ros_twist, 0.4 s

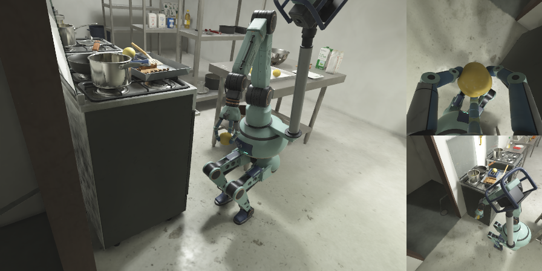R 349 151 765, 20 17 -97, 5 -99 -16, 46, tips 0 -30 147, 27 16 147, -27 16 147. Base. Camera 1058 822 1314, -57 -66 -49, -79 60 10

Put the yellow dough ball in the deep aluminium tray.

twist: {linear: {x: 0.000, y: 0.000, z: 0.015}, angular: {x: 0.00, y: 0.00, z: 0.00}}
gripper: {position: 0.043}
thumb: {thumb_x: 0.000, thumb_y: 0.000, thumb_z: 0.000}
index: {index_x: 0.000, index_y: 0.000, index_z: 0.000}
middle: {middle_x: 0.000, middle_y: 0.000, middle_z: 0.000}
cmd_vel: {linear: {x: 0.000, y: 0.000}, angular: {z: 0.000}}
